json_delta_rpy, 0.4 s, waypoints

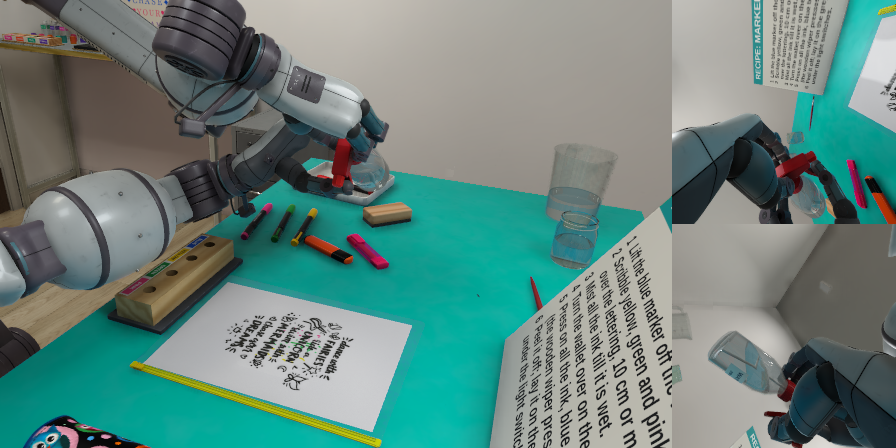R 727 253 203, 99 -12 -5, 11 54 83, 54, tips 21 18 154, 34 93 155, 10 92 156. L 728 225 236, 2 80 -60, -100 2 0, 16, tips 22 -40 153, 33 -76 154, 10 -76 155. Base. Camera 961 -459 450, -30 85 -43, 93 35 4

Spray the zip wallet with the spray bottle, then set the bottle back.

{"right": {"position": {"x": -0.3, "y": 0.1, "z": -0.2}, "grip": 0.16, "thumb": {"thumb_x": 2.6, "thumb_y": 26.8, "thumb_z": -4.7}, "index": {"index_x": -0.8, "index_y": -11.0, "index_z": -2.5}, "middle": {"middle_x": -1.0, "middle_y": -11.2, "middle_z": -4.3}}, "left": {"position": {"x": 0.5, "y": -0.3, "z": 0.3}, "rotation": {"roll": 0.2, "pitch": 0.1, "yaw": -0.2}, "grip": 0.00, "thumb": {"thumb_x": 3.4, "thumb_y": -32.6, "thumb_z": -13.0}, "index": {"index_x": -2.3, "index_y": 17.7, "index_z": -6.2}, "middle": {"middle_x": -1.7, "middle_y": 17.4, "middle_z": -8.6}}, "base": {"forward": -0.4, "left": -0.5, "turn_left": 0.0}}
